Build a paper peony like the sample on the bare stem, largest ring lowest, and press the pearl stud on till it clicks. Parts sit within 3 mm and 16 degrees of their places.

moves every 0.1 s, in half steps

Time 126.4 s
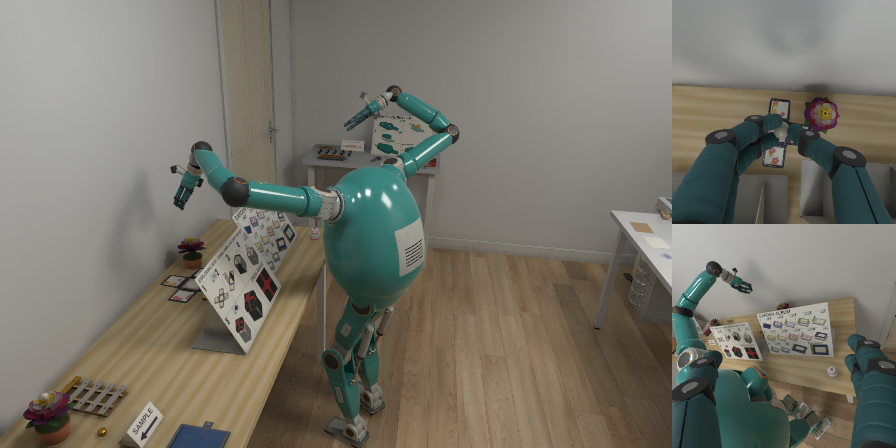C525 R517629791418550470490539591126t500425646i512574647m488574647e626641793 L355683689456590509520500598006t500512645i512490646m488488647e421645623

B526491454
B518494468
B508498485
Lt500492497m500509496
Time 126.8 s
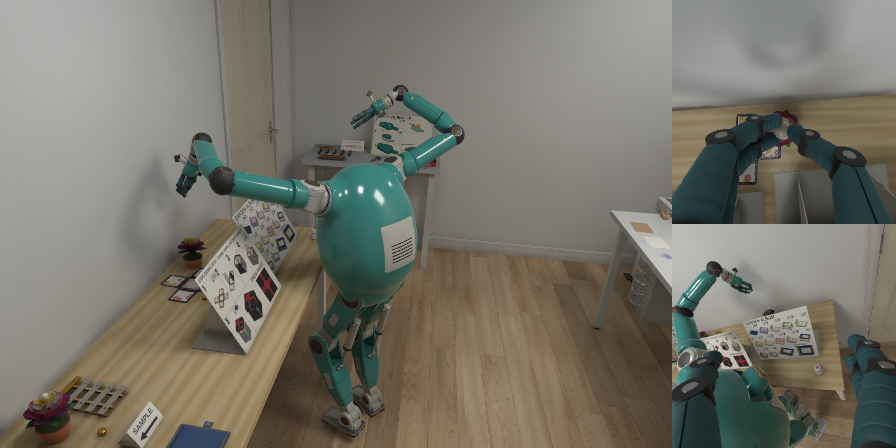C525 R522629801416550478500540592126t500425646i512574647m488574647e630641790 L350683716457590513530501596006t500512645i512490646m488488647e408645643

hold
hold
hold
hold
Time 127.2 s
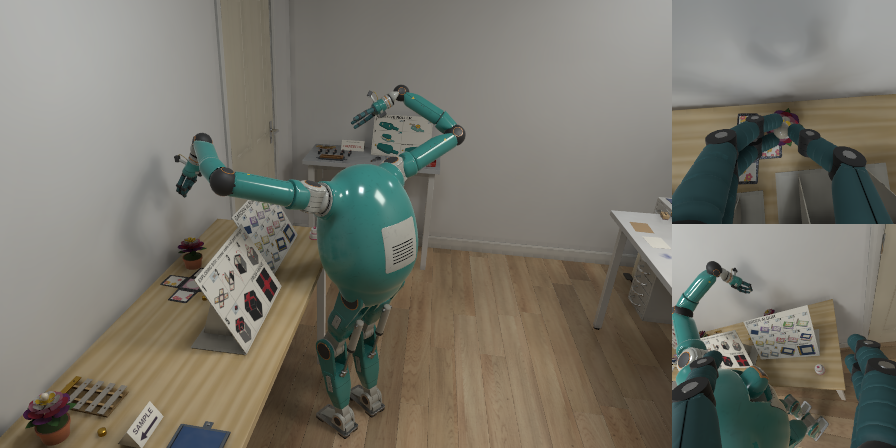C525 R522629799416550478500539592126t500425646i512574647m488574647e630641790 L351682714457589513529500596006t500512646i512490646m488488646e409645642

hold
hold
hold
hold
